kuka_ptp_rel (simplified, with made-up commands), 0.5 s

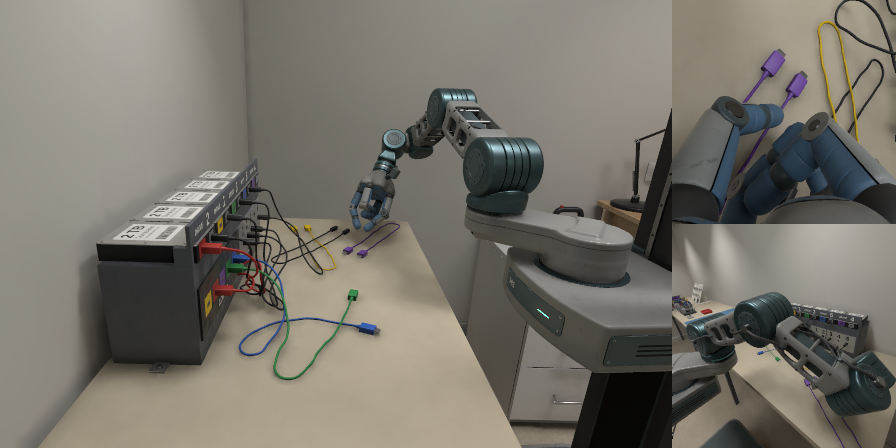R joints 40 44 62 67 -77 64 19, 401 -411 59, 38 53 -76, 81 -59 0, 9, tips 0 -14 158, -23 0 95, 0 14 157, 16 0 125. Torso joints 573. Base. Camera 574 665 434, -9 -94 -33, -100 8 3

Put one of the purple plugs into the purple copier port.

PTP_REL {A1 -10.08, A2 7.35, A3 1.68, A4 3.84, A5 11.23, A6 -2.59, A7 -11.79}
GRIP(8.5)
